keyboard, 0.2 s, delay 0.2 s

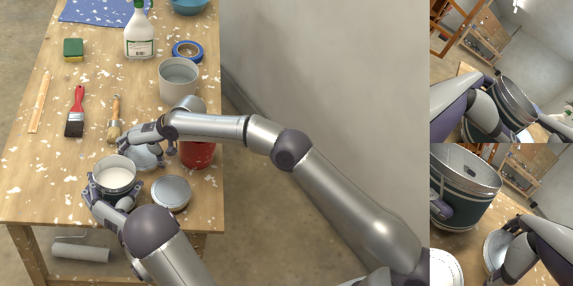R -92 1064 815, 0 100 0, -98 0 21, 105, tips 16 -8 136, 28 114 136, 5 114 138, -17 112 135. L -148 1008 692, 4 16 99, 100 2 -5, 106, tips 17 11 136, 29 -117 137, 6 -107 138, -17 -109 135. Camera 1108, 8 76 64, 99 -11 0

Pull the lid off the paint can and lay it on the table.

R> f11 x15 index 1 0 0 L> x15 ring 0 1 0
